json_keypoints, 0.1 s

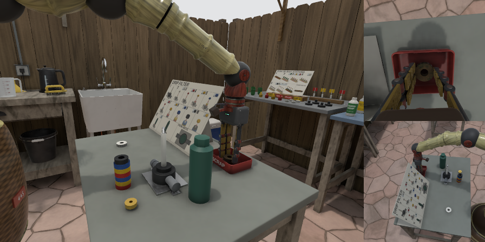R 836 11 38, 0 0 -100, 20 -98 0, 40. Base. Camera 481 -540 338, 29 92 -27, 96 -29 2
{"arm": {"points": [835.6, 11.4, 158.1, 830.0, 40.7, 38.1, 841.9, -18.1, 38.2]}, "base": [0.0, 0.0, 0.000]}

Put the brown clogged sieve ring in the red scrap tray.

{"arm": {"points": [835.0, 11.8, 148.3, 830.4, 36.9, 28.2, 840.6, -13.5, 28.3]}, "base": [-0.1, 0.0, 0.000]}
